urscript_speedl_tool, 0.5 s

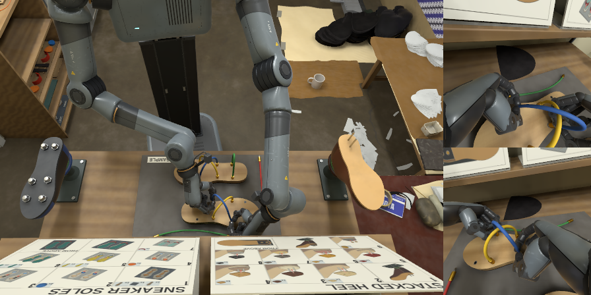R 1 948 326, 65 76 -2, -31 25 -92, 0, tips 15 38 106, 24 52 107, 6 45 63, -14 43 56. L 55 951 260, -62 68 40, 18 -38 91, 0, tips 16 -36 108, 24 -48 108, 6 -45 65, -13 -42 57. Base. Camera 998, 2 87 49, 100 -3 0

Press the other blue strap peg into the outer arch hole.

speedl(in_tool([-0.003, 0.003, -0.001, 0.00, 0.00, 0.00]), a=5) # right
rq_move(254) # right
set_thumb([0.000, 0.000, 0.000]) # right
set_index([0.000, 0.000, 0.000]) # right
set_middle([0.000, 0.000, 0.000]) # right
set_ring([0.000, 0.000, 0.000]) # right
speedl(in_tool([0.006, 0.009, -0.001, 0.01, -0.01, 0.00]), a=5) # left
rq_move(255) # left
set_thumb([0.000, 0.000, 0.000]) # left
set_index([0.000, 0.000, 0.000]) # left
set_middle([0.000, 0.000, 0.000]) # left
set_ring([0.000, 0.000, 0.000]) # left
set_base([0.000, 0.000, 0.000])
